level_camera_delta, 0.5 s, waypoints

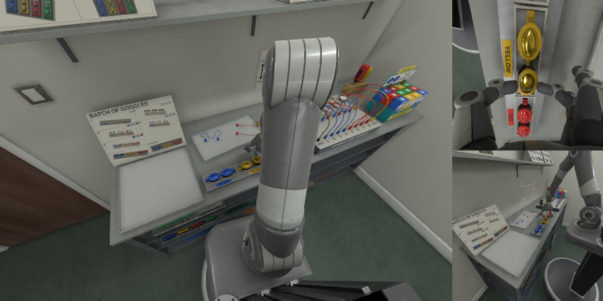R 177 712 513, -3 100 6, -40 -6 91, 33, tips 0 -30 158, 30 95 177, 0 27 160, -30 95 176. Base. Camera 1592, 0 78 62, 100 0 0

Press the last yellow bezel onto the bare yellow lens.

R500504500501496500485t500509496i500501499m500486495r500502499 B500500500
